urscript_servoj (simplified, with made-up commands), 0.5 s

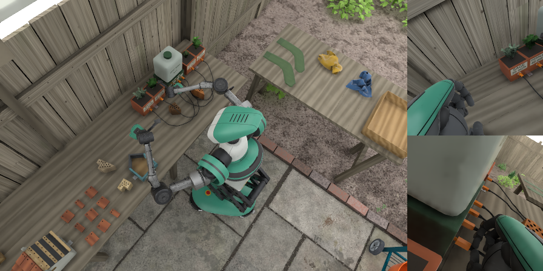R joints 119 13 -114 64 -106 100 -40, 680 -168 28, 21 -7 -98, 1 -100 7, 0, tips 18 37 106, 21 53 108, 6 44 69, -10 40 61, -21 39 55. L joints 109 67 -43 102 89 -101 38, 510 302 305, -1 -23 -97, -100 0 1, 17, tips 17 -25 106, 17 -70 108, 6 -43 74, -10 -40 66, -22 -39 60. Torso joints 122. Base. Camera -59 664 1678, 20 -38 -91, -79 -61 8
right: servoj([2.0831, 0.2347, -1.9880, 1.1242, -1.8493, 1.7462, -0.6964])
right: rq_move(255)
right: set_thumb([0.018, 0.037, 0.106])
right: set_index([0.021, 0.053, 0.108])
right: set_middle([0.006, 0.044, 0.069])
right: set_ring([-0.010, 0.040, 0.061])
right: set_little([-0.021, 0.039, 0.055])
left: servoj([1.8980, 1.1745, -0.7466, 1.7795, 1.5555, -1.7591, 0.6670])
left: rq_move(210)
left: set_thumb([0.017, -0.025, 0.106])
left: set_index([0.017, -0.070, 0.108])
left: set_middle([0.006, -0.043, 0.074])
left: set_ring([-0.010, -0.040, 0.066])
left: set_little([-0.022, -0.039, 0.060])
set_torso([0.122])
set_base([0.000, 0.000, 0.0000])

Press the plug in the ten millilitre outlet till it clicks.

right: servoj([2.0680, 0.1847, -1.9866, 1.0190, -1.8506, 1.7339, -0.7506])
right: rq_move(254)
right: set_thumb([0.019, 0.051, 0.098])
right: set_index([0.022, 0.039, 0.099])
right: set_middle([0.006, 0.044, 0.064])
right: set_ring([-0.010, 0.041, 0.057])
right: set_little([-0.021, 0.040, 0.052])
left: servoj([1.8962, 1.1705, -0.7498, 1.7730, 1.5516, -1.7569, 0.6634])
left: set_thumb([0.017, -0.024, 0.106])
left: set_little([-0.021, -0.040, 0.060])
set_base([0.000, 0.000, 0.0002])
